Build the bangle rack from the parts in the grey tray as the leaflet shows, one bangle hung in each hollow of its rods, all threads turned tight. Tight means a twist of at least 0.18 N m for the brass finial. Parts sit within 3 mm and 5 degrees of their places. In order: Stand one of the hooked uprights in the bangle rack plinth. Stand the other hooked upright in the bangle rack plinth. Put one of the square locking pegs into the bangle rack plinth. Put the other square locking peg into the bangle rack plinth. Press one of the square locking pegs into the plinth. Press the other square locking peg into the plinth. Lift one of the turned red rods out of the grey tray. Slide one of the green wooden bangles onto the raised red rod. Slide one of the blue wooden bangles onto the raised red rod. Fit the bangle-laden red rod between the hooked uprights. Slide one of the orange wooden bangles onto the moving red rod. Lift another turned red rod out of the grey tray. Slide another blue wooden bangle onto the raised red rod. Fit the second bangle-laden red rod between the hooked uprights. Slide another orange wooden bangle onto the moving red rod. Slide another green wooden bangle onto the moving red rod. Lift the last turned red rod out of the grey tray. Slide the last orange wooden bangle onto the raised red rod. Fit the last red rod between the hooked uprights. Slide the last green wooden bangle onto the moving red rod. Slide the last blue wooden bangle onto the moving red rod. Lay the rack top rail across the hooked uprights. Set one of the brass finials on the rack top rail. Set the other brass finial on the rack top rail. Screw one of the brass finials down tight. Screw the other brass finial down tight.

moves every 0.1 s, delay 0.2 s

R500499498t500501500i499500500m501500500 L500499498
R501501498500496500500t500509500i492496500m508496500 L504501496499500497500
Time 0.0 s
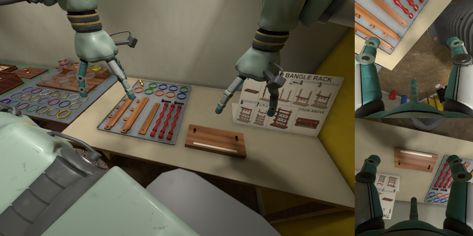C546 R548560325500600500417500556142t500418647i571541647m429541647e592513272 L450554337500600500583500444142t500582647i571459647m429459647e389508304 E534546

R501505499500489500500t500512500i490494500m510494500 L509505493498501492500
R502512500500478500500t500511500i491494500m509494500 L519513488495503484500
R502520500500466500500t500507499i491495499m509495499 L529522483492504475500
R503522500500462500500t500506500i491495500m509495500 L532525481491504472500
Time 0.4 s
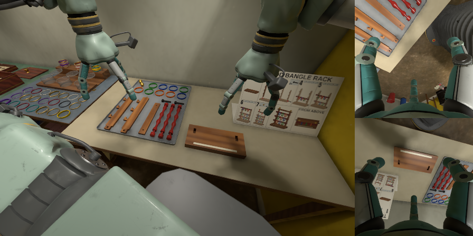C546 R548561326500600500413500549127t500429647i562536647m438536647e592513272 L452555336506600498582494444142t500582647i571459647m429459647e388510305 E534546

R502519500500467500500t500505500i491495500m509495500 L529522483492504475500e500602540
R502514500500474500500t500506500i490494500m510494500 L524517485493504480500e518604544
R503512499501477500500t500507500i490494500m510494500 L522515486494503483500e526595537
R503511499501478500500t500508500i490494500m510494500 L521514487494502483500e526579523
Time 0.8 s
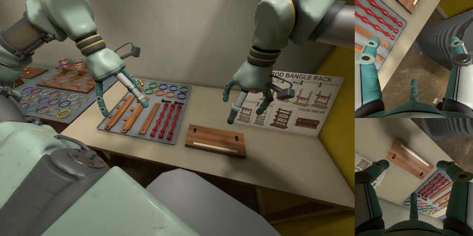C546 R549569326500600499400500509105t500436647i551530647m449530647e594516272 L463564330536593488573464442142t500582647i571459647m429459647e384538315 E534546

R503515499501472500500t500508500i496498500m504498500 L526519484493503479500e522578507
R503521500500462500500t500508500i496498500m504498500 L535527479490505471500e522591491
R503527501500452500500t500508500i497498500m503498500 L542535477488506463500e532609475
R504530501500447500500t500499500i499499500m501499500 L546538479487506459500
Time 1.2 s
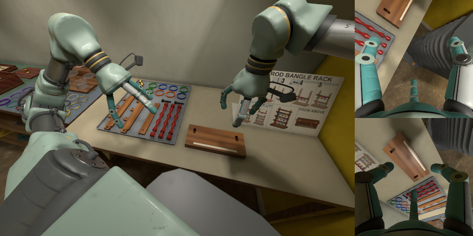C546 R550574326500600500402500478084t500446647i542524647m458524647e595519272 L472570325556580479559443443142t500582647i571459647m429459647e392570325 E534546

R504531501500446500500t500505499i489493498m511493498 L547538480487506459500
R505531501500445500500t500504500i499499500m501499500 L547536475487506461500
R504531501501445500500t500505500 L542530473489505468500
R504531501501445500500 L532522474492503476500
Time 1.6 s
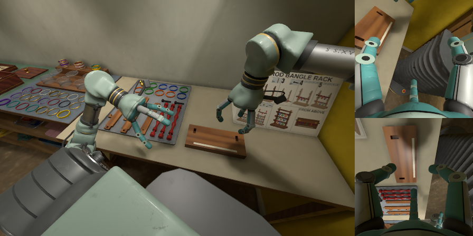C546 R551585327500600500435500424070t500452646i535520646m465520646e597524273 L489582317584540463519415452142t500582647i571459647m429459647e406610312 E534546

R504531501501445500500 L520513482496502485500
R504531501500445500500i501501500m499501500 L510506490
R504531501500446500500
R503529502500448500500 L501499499500500500500
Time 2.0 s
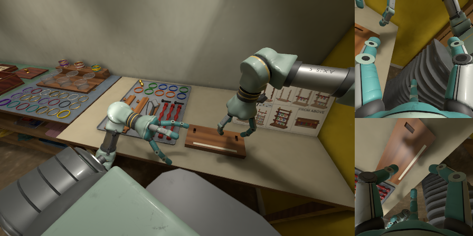C546 R552597328500600500498500400073t500455647i538522647m462522647e598529275 L500589310590511457492409460142t500582647i571459647m429459647e421631292 E534546

R503525501501455500500
R503518500501466500500 L500498498
R502511499500479500500
R501504499500490500500
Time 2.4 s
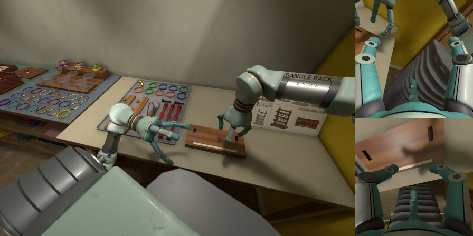C546 R553607329500600500555500417074t500455647i539522647m461522647e598534276 L500590309590510457491409460142t500582647i571459647m429459647e422632291 E534546

hold
hold
hold
hold
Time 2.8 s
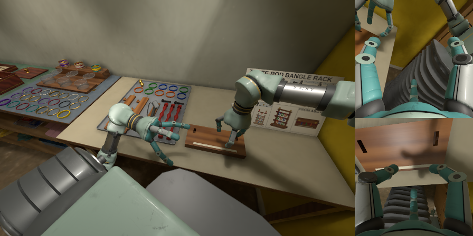C546 R554609329500600500566500425074t500455647i539522647m461522647e598535276 L500589309590510457491409460142t500582647i571459647m429459647e422632291 E534546

hold
R501498498
R501498497 L500498497
hold
R500498498
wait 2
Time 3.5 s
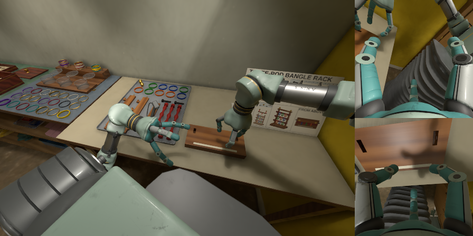C546 R554609329500600500566500425074t500455647i539522647m461522647e598535276 L500589309590510457491409460142t500582647i571459647m429459647e422632291 E534546

hold
L501499499 B500503504
B499514517
B498528533
B498536542
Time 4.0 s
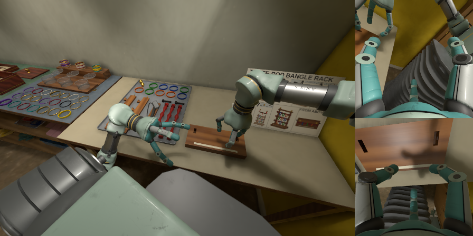C546 R554609329500600500566501425074t500455647i539522647m461522647e598535276 L500589309590510457492409460142t500582647i571459647m429459647e421632291 E534546

B498534540
B499522526
B500512514
B501515518
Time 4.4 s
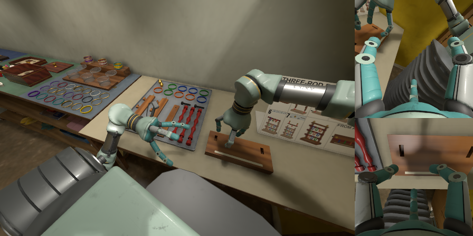C547 R554609329501600500566499425074t500455647i539522647m461522647e602535273 L501590309590509457491408461142t500582647i571459647m429459647e425632289 E534546

B502527533
B502535543
B502533539
B502520523
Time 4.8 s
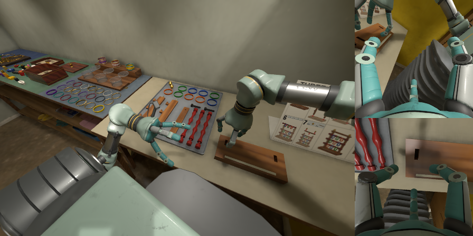C546 R553609330499600501566502425074t500455647i539522647m461522647e598535276 L499589310590511457492409459142t500582647i571459647m429459647e421632294 E534546

B502512514
B504518521
B506530536
B507535543
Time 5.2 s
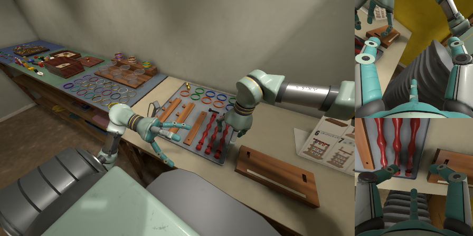C546 R555609328500600500566500425074t500455647i539522647m461522647e601535274 L501589308590510457491409460142t500582647i571459647m429459647e424632290 E534546

B506531537
L494500502 B503518521
B503512515
B506519524
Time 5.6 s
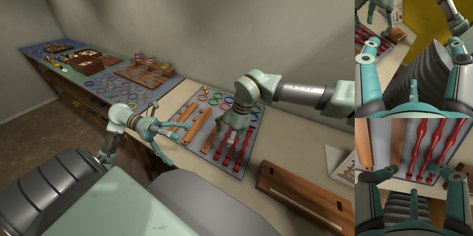C547 R554609328501600499566499425074t500455647i539522647m461522647e601535272 L501590308590509457491408461142t500582647i571459647m429459647e425632288 E534546

B510530538
B511534542
B509527533
B505515518
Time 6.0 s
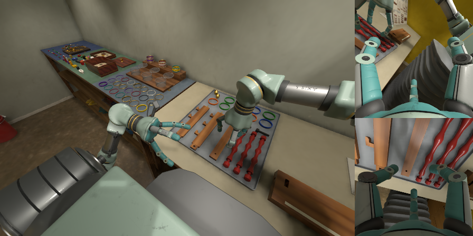C546 R553609330499600501566502425074t500455647i539522647m461522647e598535276 L500589310590511457492409459142t500582647i571459647m429459647e421632293 E534546

B505512516
R510495488 B510520527
B514530540
B514532541
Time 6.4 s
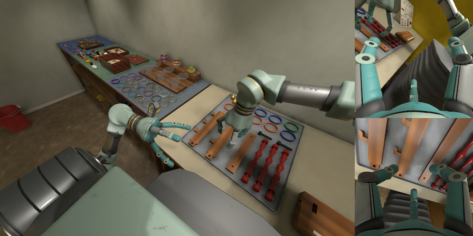C546 R555608329500600501566501425074t500455647i539522647m461522647e600535274 L501589308590511457492409460142t500582647i571459647m429459647e423632291 E534546

B511525530
hold
hold
hold
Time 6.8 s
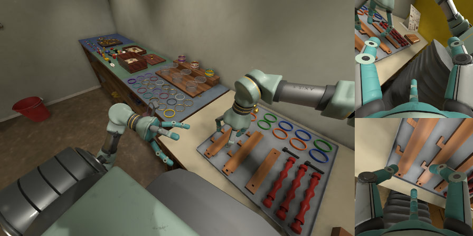C547 R554609328501600499566499425074t500455647i539522647m461522647e601535272 L501590308590509457491408461142t500582647i571459647m429459647e424632287 E534546

hold
hold
hold
hold
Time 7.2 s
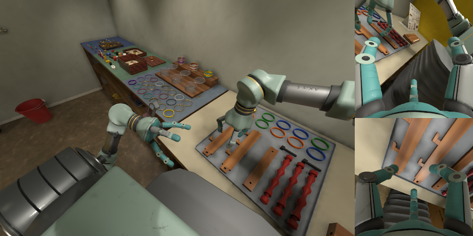C546 R554608330499600501566501425074t500455647i539522647m461522647e598535277 L500589309590511457492409460142t500582647i571459647m429459647e421632293 E534546

hold
hold
hold
hold
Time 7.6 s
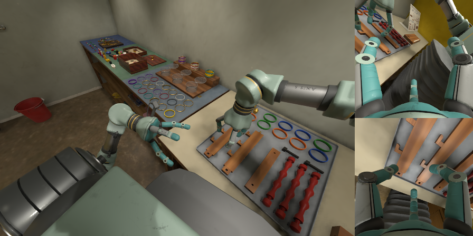C546 R554609329500600500566500425074t500455647i539522647m461522647e599535276 L500589309590510457491409460142t500582647i571459647m429459647e422632290 E534546

hold
R504506506
R511515514
R520529527
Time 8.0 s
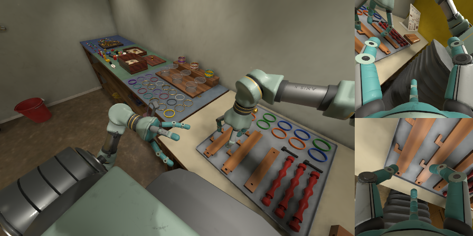C546 R554609329500600500566500425074t500455647i539522647m461522647e598535276 L500589309590510457491409460142t500582647i571459647m429459647e422632291 E534546

R525538536
R523537534500501500500
R518528526
R510515514
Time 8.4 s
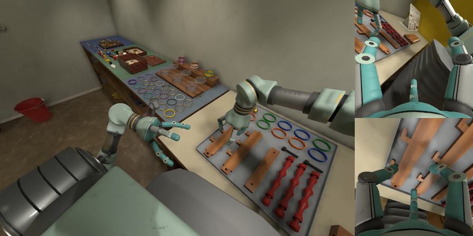C546 R561620339500600500566500425074t500455647i539522647m461522647e596542279 L500589309590510457491409460142t500582647i571459647m429459647e422632291 E534546

hold
hold
hold
hold
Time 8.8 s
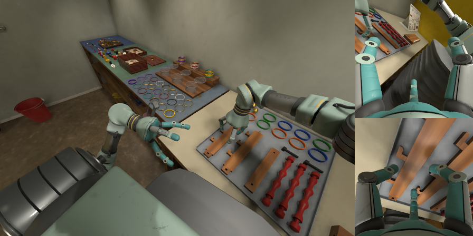C546 R564625345500600500565500424074t500455647i539522647m461522647e592548282 L500589309590510457491409460142t500582647i571459647m429459647e422632291 E534546

R500504499
R501510499500500499500
R501516498
R501518498
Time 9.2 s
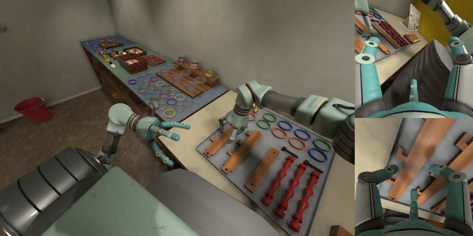C546 R564626345500600500565500424074t500455647i539522647m461522647e592548282 L500589309590510457491409460142t500582647i571459647m429459647e422632291 E534546

R500516498
R500512499
R500506498
hold
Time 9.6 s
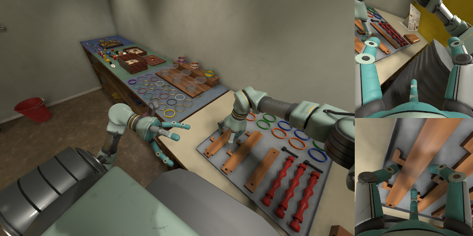C546 R564633345501600500565499424074t500455647i539522647m461522647e591552283 L500589309590510457491409460142t500582647i571459647m429459647e422632291 E534546

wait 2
Rt500505500i496497500m504497500
hold
Rt500505500i495497500m504497500
Rt500505500i495498500m505498500
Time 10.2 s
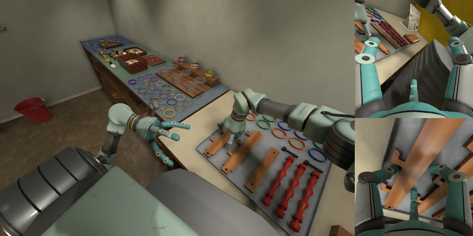C546 R564634345501600500565499424072t500456647i538522647m462522647e591554283 L500589309590510457491409460142t500582647i571459647m429459647e422632291 E534546

Rt500505500i495498500m505498500
Rt500501500i495497500m505498500
Rt500499500i500499500m504497500
Rm504497500
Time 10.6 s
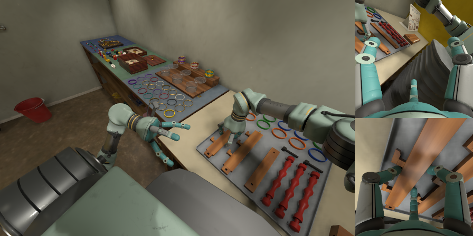C546 R564634345501600500565499424061t500462647i533519647m467520647e591554283 L500589309590510457491409460142t500582647i571459647m429459647e422632291 E534546

Rm504497500
Rm505497500
Rm505496500
Rm505496500
Rt500503499i497498499m503497499
Rt500508498i492496498m506495497
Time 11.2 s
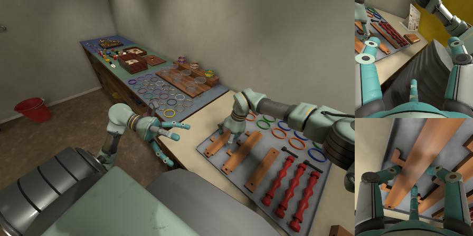C546 R564634345501600499565499424058t500460647i532519647m472517647e591554283 L500589309590510457491409460142t500582647i571459647m429459647e422632291 E534546

Rt500512497i487493496m511493495
Rt500512497m511492495
R500496499t500513497i493493497m508491496
R500490499i497492499m504491498
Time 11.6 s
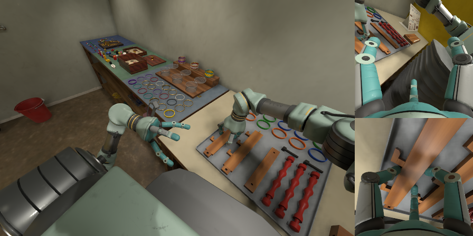C546 R564634345501600500565499424050t500461646i527517646m476516646e591554283 L500589309590510457491409460142t500582647i571459647m429459647e422632291 E534546

R500480499t500512497i499492499m503491498
R500468498m503490498
R500458498
R500452498i499492498m502489498
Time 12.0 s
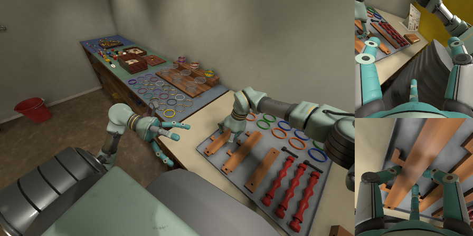C546 R564631345501600500565499424046t500461646i524516645m479516645e591552283 L500589309590510457491409460142t500582647i571459647m429459647e422632291 E534546

R500449496501501501500
R501445492501504502500m501490498
R502440485502508504500i500492499
R504434478503513507500i501492499m500490498
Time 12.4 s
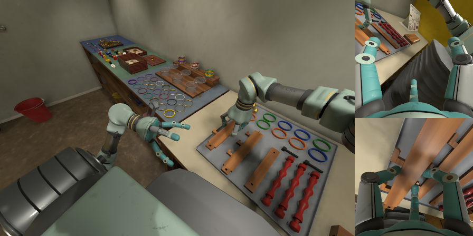C546 R564616344501600500565500424046t500460646i524515645m479515645e592542281 L500589309590510457491409460142t500582647i571459647m429459647e422632291 E534546

R505434472503517510500
R506437469501521514500
R507450468497524521500
R510465467493528528500
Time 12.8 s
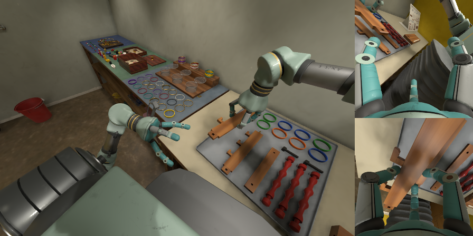C546 R565594338494600504554507416047t500460646i524515645m479514645e601529273 L500589309590510457491409460142t500582647i571459647m429459647e422632291 E534546

R513481467489530535500
R515490467485532539500
R516496468481531540500
R517498469476529540500
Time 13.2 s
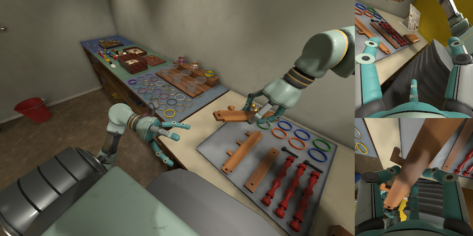C546 R567580327465593504520512403047t500460646i524515645m479514645e615530259 L500589309590510457491409460142t500582647i571459647m429459647e422632291 E534546

R517499471472526540500
R518500472469524540500
R519500471467523539500i493496497m507494497
R521499470465521537500
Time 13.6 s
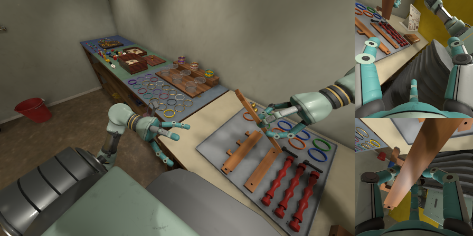C546 R572578317425566503483485403047t500460646i524515645m479514645e627547246 L500589309590510457491409460142t500582647i571459647m429459647e421632291 E534546

R524495468462519535500
R527492466458516532500i497495499m504491497
R530490464455514530500
R531489462454512529500i499494499
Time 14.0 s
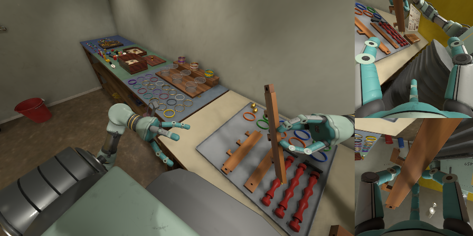C546 R579577307404527507477437426044t500460646i521515644m482516645e633562232 L500589309590510457491409460142t500582647i571459647m429459647e421632291 E534546

R532490459454512529500
R535493456453512528500m503490497
R538497451452512527500
R540500447451512525500m502489497
